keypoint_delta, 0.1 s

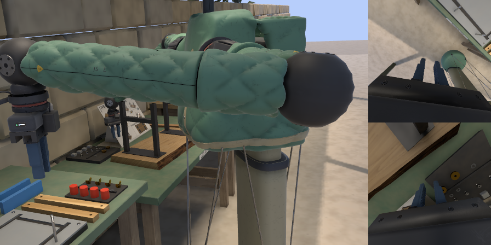R -449 663 2162, 3 100 -4, -79 0 -61, 22. L -295 269 682, 0 100 0, -3 0 100, 22. Base. Camera 1491, -2 27 96, 100 6 0

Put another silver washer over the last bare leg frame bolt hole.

R465507503494499508503499498 L500500500500500500500500500 B500500500
